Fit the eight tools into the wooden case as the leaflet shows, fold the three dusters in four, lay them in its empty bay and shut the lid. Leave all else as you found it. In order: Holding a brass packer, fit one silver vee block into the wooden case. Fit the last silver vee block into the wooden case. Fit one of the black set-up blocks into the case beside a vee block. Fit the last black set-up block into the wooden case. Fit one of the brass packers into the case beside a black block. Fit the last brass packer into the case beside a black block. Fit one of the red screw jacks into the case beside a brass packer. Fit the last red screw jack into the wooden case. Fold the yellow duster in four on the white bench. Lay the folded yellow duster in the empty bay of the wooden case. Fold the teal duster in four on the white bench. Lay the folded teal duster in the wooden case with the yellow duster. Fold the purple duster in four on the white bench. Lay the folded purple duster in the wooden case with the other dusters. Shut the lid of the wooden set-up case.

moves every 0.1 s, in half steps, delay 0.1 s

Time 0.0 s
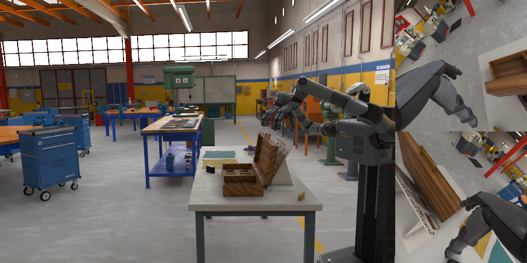C508 R631564775501600500406501467096t517487622i529606624m506607625r482607621e713577807 L613549639500600500594500534096t517513622i529394623m506393625r482393621e701531593

hold
R498498497500498500500
R492498493500496500500
R482496487500490500500
R472494481500484500500
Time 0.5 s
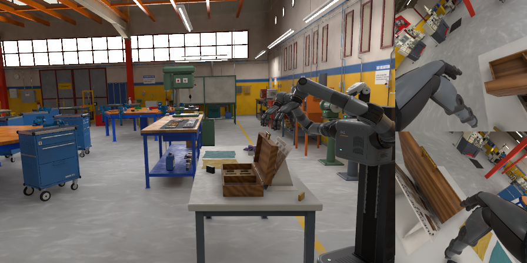C508 R630564774501600500406501465096t517487622i529606624m506607625r482607621e713576807 L613549640500600500594500534096t517513622i529394623m506393625r482393621e701531593

R462492474500480500500
R451490467500476500500
R446490461500472500500
R443490461500470503500
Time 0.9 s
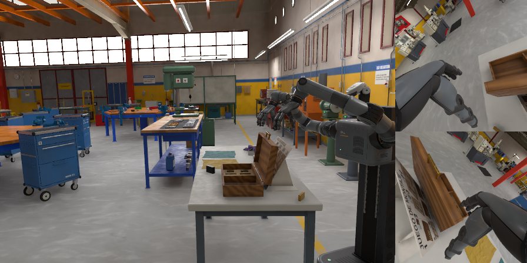C508 R621562768501600500414501450096t517487622i529606623m506607625r482607621e707570806 L613549640500600500594500534096t517513622i529394623m506393625r482393621e701531593

R442488459500468503500
R442488459498468501500
R443488461498470501500
R444488462498472501500
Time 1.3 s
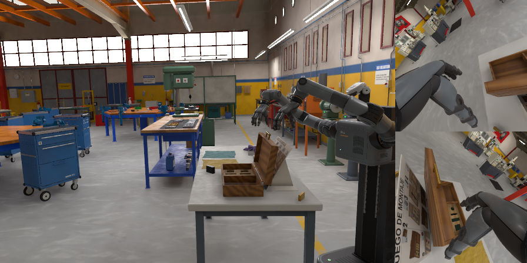C508 R608560759501600500428501431096t517487622i529606623m506607625r482607621e698556803 L613549640500600500594500534096t517513622i529394623m506393625r482393621e701531593

R451490465501474502500
R459492471500478503500
R470494478498484501500
R479496486498490501500
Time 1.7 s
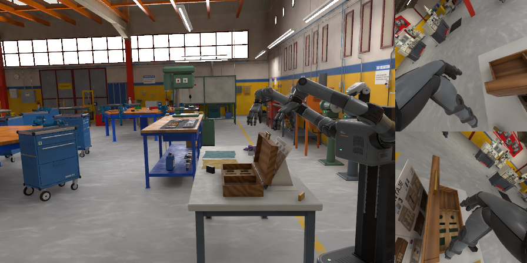C508 R598558753500600500442500419096t517487622i529606623m506607625r482607621e692540794 L613549639500600500594500534096t517513622i529394623m506393625r482393621e701531593

R489498493500494500500
R498500497500498500500
hold
hold
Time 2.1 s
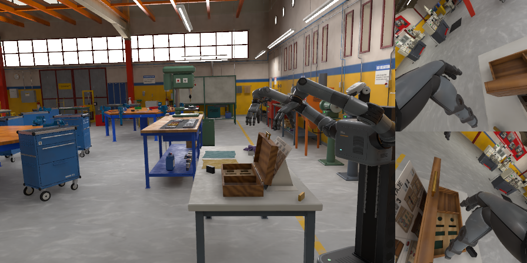C508 R596557751500600500445500417096t517487622i529606623m506607625r482607621e690534790 L613549639500600500594500534096t517513622i529394623m506393625r482393621e701531593

hold
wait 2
B500500504
B501500510
B501500519
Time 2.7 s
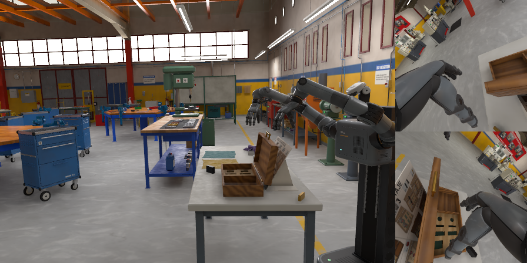C508 R596557750500600500445500417096t517487622i529606623m506607625r482607621e689535789 L614549639500600500594500534096t517513622i529394623m506393625r482393621e702531592

L500500497 B502500526
L501500494 B502500533
R499498496 B502500538
B503500544
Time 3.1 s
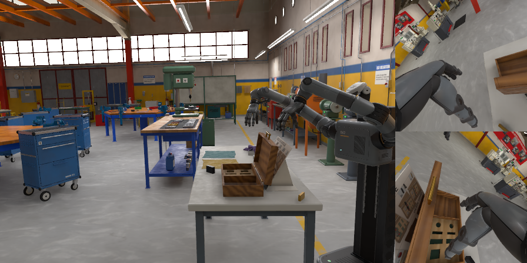C508 R591557739500600500451500413096t517487622i529606623m506607625r482607621e682535785 L617549629500600500592500540096t517513622i529394623m506393625r482393621e707531589

B504500549
B504500555
L500500497 B504500560
R500500497 L503500498 B504500566
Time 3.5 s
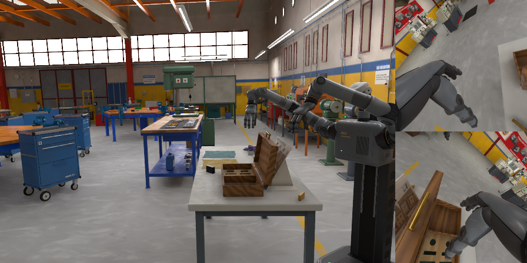C508 R584557714500600500464500407096t517487622i529606623m506607625r482607621e668534772 L625549609500600500585500553096t517513622i529394623m506393625r482393621e721531582

B504500569
B505500574
B505500577
R502500499 B505501581
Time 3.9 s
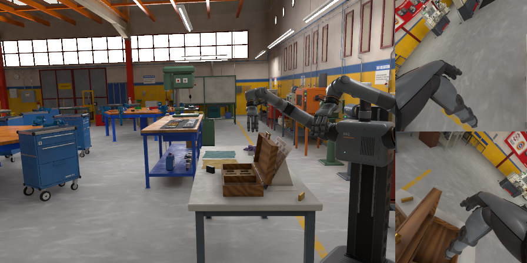C508 R581557673500600500486500401096t517487622i529606623m506607625r482607621e647534745 L646549580500600500570500571096t517513622i529394623m506393625r482393621e748531575

L502500499 B505501583
B506501584
B506501585
B506501586
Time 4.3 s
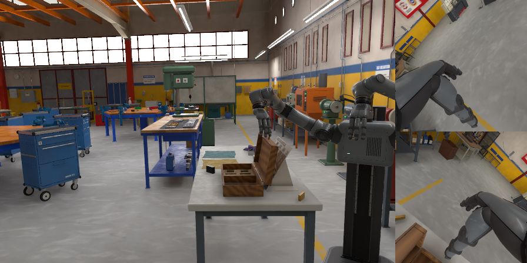C508 R588557629500600500511500401096t517487622i529606623m506607625r482607621e634534715 L674549555500600500551500586096t517513622i529394623m506393625r482393621e774531576

B506501586
B506501586
B505501585
B505501583
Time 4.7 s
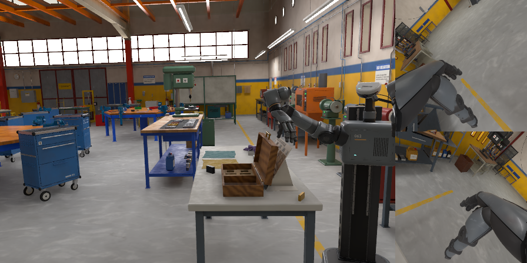C508 R604557592500600500533500406096t517487622i529606623m506607625r482607621e630534690 L704549538500600500530500595096t517513622i529394623m506393625r482393621e794531580

B505501581
B505501578
B505501574
B505501571
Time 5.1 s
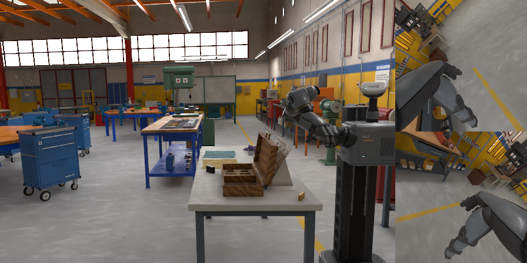C508 R630557557500600500555500416096t517487622i529606623m506607625r482607621e631534658 L740549529500600500506500600096t517513622i529394623m506393625r482393621e817531592

B504501567
B504501562
B503501556
L498498501 B503501551
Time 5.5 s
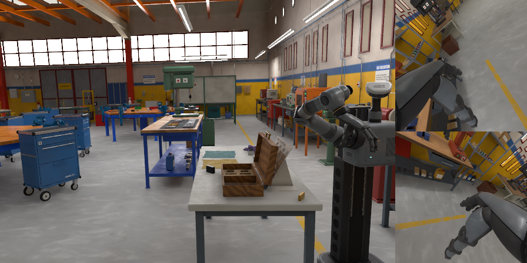C508 R658557533500600500570500429096t517487622i529606623m506607625r482607621e638534633 L771549528500600500486500599096t517513622i529394623m506393625r482393621e834531605

R497500502 B503501546
B503501540
B502501533
L497500500 B501501526
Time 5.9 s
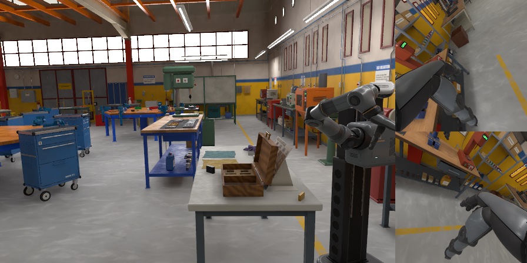C508 R681557519500600500581500441096t517487622i529606623m506607625r482607621e647534613 L794549531500600500471500596096t517513622i529394623m506393625r482393621e845531618

R497498502 B501501520
B501501513
R496500501 L497500500 B500501506
B503501501
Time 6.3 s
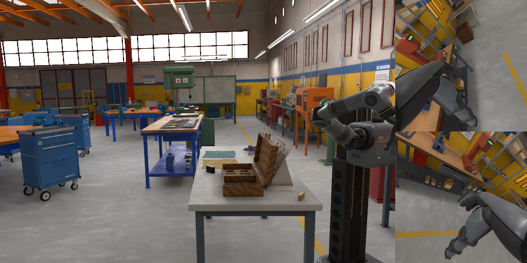C508 R690557515500600500584500445096t517487622i529606623m506607625r482607621e650535609 L801549533500600500466500594096t517513622i529394623m506393625r482393621e847531621

B510501500
R502500499 B520501499
B529500496
B539500493
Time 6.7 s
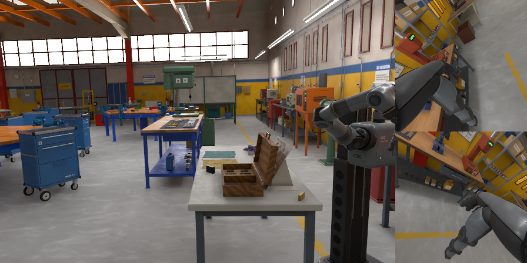C508 R692557512500600500584500446096t517487622i529606623m506607625r482607621e652535604 L803548531500600500464500593096t517513622i529394623m506393625r482393621e849531619

B546500492
B553499493
B559499493
B563499494
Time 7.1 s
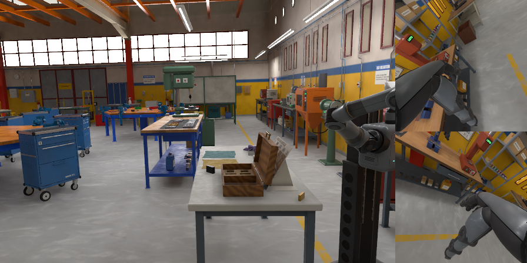C508 R699557493500600500584500446096t517487622i529606623m506607625r482607621e659535586 L811549512500600500465500594096t517513622i529394623m506393625r482393621e856531601

B566499496
B567499496
B568499496
B568498497
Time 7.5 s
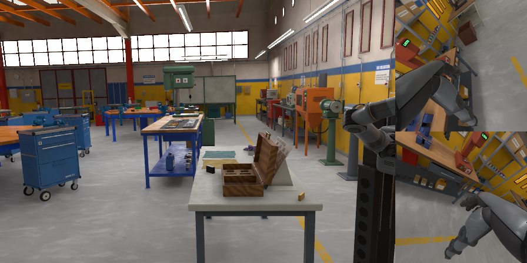C508 R708557467500600500584500445096t517487622i529606623m506607625r482607621e669535560 L820549485500600500465500594096t517513622i529394623m506393625r482393621e865531574

B565498498
L500500500 B561499500
B556499502
B550499501
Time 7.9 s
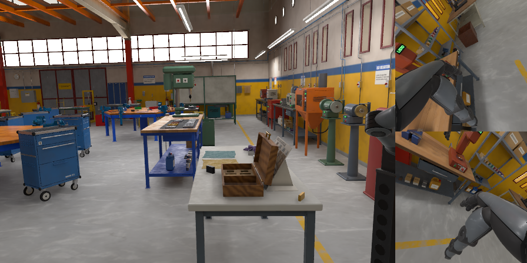C508 R717558441500600500583500445096t517487622i529606623m506607625r482607621e678535535 L828549458500600500466500594096t517513622i529394623m506393625r482393621e875531546

B542499501
B534499502
B525499502
B516499502
